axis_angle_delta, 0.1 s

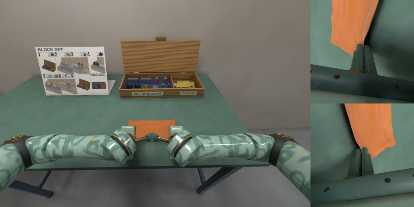R 426 -74 883, 59 2 -81, 81 0 59, 2. L 424 100 884, 58 2 -81, -81 1 -58, 2. Base. Head 0 43. Camera 164 0 1342, 73 0 -68, 0 -100 0

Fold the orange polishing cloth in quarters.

right position: -0.1 0.0 0.2; gripper: 1.2
left position: -0.1 0.0 0.2; rotation: -1.00 0.06 0.00 0.5; gripper: 1.2
base: 0.0 0.0 0.0
head: 0.1 0.0
